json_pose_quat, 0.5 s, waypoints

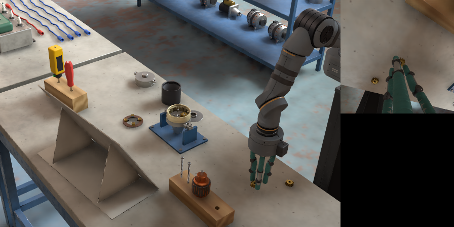R 582 61 848, 0 0 -100, 93 -37 0, 30. Base. Camera 1571 839 1953, -51 -64 -57, -79 61 2
{"arm": {"position": [0.582, 0.061, 0.848], "rotation": [0.000, 0.829, 0.560, 0.001], "gripper": 0.030}, "base": [0.000, 0.000, 0.000]}

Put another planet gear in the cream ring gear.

{"arm": {"position": [0.594, -0.121, 0.913], "rotation": [0.001, 0.792, 0.610, -0.001], "gripper": 0.025}}
